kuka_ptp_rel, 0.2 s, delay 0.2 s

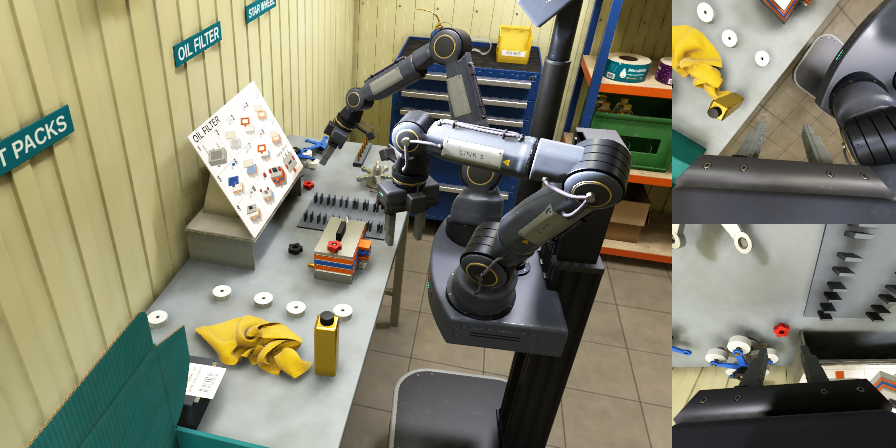R joints 9 21 -15 99 2 28 -32, 527 -381 121, 47 4 -88, -6 100 1, 46. L joints -22 -21 -7 114 -22 92 -45, 251 268 281, 1 0 -100, -87 -49 -1, 52. Torso joints 511. Base. Camera 244 1238 918, 12 -83 -54, -99 -16 2

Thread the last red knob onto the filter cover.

R: PTP_REL {A1 1.25, A2 3.64, A3 1.00, A4 -1.30, A5 0.84, A6 -2.50, A7 -1.08}
